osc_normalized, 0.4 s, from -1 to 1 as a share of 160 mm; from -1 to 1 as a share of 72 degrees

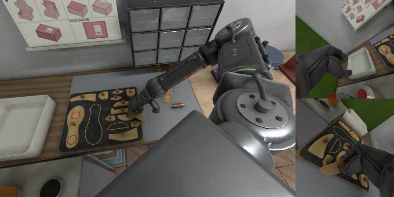R 385 -206 84, -1 -1 -100, 62 78 -1, 10, tips 12 25 104, 20 48 106, 5 46 105, -8 36 48, -18 35 43. L 401 338 363, 32 -9 -94, -91 24 -34, 30, tips 13 -18 105, 20 -61 106, 6 -61 106, -8 -34 55, -18 -33 50. Base. Head -40 56. Camera 107 -46 681, 43 -36 -83, -64 -77 0

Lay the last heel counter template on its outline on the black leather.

[0.033, 0.144, -0.003, 0.000, -0.004, 0.151, 1.00, 0.000, -0.012, 0.006, -0.004, 0.009, 0.003, 0.001, 0.009, 0.000, 0.000, 0.000, 0.000, 0.000, 0.000, 0.000, -0.005, 0.002, 0.001, 0.000, 0.000, 0.000, 0.24, 0.000, 0.000, 0.000, 0.000, 0.000, 0.000, 0.000, 0.000, 0.000, 0.000, 0.000, 0.000, 0.000, 0.000, 0.000, 0.000, 0.000, 0.000, 0.000, 0.000]
